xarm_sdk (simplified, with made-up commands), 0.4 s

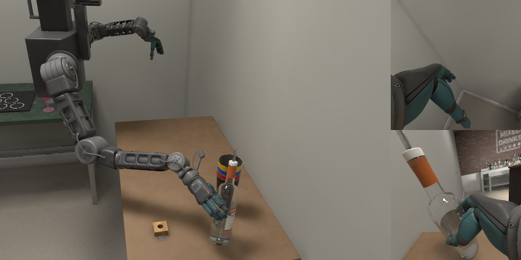R 640 -691 164, 74 -21 -64, -6 -97 25, 64, tips 14 10 125, 21 90 128, 4 88 125, -13 87 121. L 438 451 335, 13 -4 -99, -55 -84 -4, 96, tips 15 12 123, 21 -106 124, 4 -106 125, -13 -107 122. Base. Camera 387 -1527 956, 14 86 -50, 99 -12 6
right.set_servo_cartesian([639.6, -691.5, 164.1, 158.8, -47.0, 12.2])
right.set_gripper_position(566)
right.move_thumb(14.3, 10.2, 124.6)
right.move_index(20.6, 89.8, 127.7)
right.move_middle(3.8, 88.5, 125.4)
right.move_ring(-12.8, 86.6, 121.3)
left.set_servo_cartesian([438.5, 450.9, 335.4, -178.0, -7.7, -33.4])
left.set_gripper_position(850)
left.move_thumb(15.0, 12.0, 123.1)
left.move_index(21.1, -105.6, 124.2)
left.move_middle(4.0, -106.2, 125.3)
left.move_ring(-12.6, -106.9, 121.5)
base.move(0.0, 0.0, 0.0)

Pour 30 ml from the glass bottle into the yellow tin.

right.set_servo_cartesian([622.4, -704.7, 189.1, 137.6, -25.5, 30.7])
right.set_gripper_position(434)
right.move_thumb(18.2, 57.3, 109.6)
right.move_index(20.1, 70.8, 128.2)
right.move_middle(4.6, 65.4, 120.8)
right.move_ring(-12.0, 83.4, 121.4)
left.set_servo_cartesian([438.7, 450.5, 335.1, -178.0, -7.7, -33.4])
base.move(-0.1, 0.1, 0.0)
